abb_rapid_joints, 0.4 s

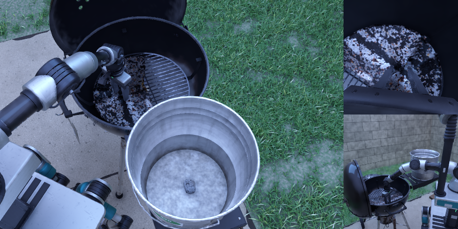R joints -76 88 23 48 -31 49 23, 74 639 588, 1 0 -100, -97 26 -1, 51. Torso joints 153. Camera 625 -29 1858, -21 46 -87, 91 42 1
MoveAbsJ [-76.0,87.7,22.6,47.5,-30.9,49.3,23.0], vmax, fine, tool0;
g_MoveTo 50.9;
Set_torso [153.2];

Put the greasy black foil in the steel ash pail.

MoveAbsJ [-75.9,88.0,22.7,47.3,-30.6,49.2,23.5], vmax, fine, tool0;
g_MoveTo 31.2;
